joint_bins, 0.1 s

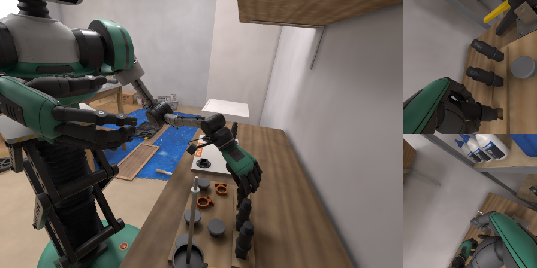R joints 17 16 -4 134 51 -71 94, 459 -52 410, 17 99 -3, 91 -17 -39, 96, tips 15 -12 123, 21 106 124, 4 106 125, -13 107 122, -28 104 102. L joints 24 23 -14 92 15 -61 -15, 601 270 112, 23 32 -92, -91 40 -9, 25, tips 16 -27 124, 21 -68 125, 4 -67 125, -12 -62 122, -28 -64 109. Torso joints 317. Base. Camera 748 -215 503, -51 75 -42, 80 59 9

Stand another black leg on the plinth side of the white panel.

128 128 128 128 128 128 128 255 128 128 128 128 128 128 128 128 128 128 128 128 128 128 128 125 135 134 139 137 115 126 28 128 128 128 128 128 128 128 128 128 128 128 128 128 128 128 128 128 128 128
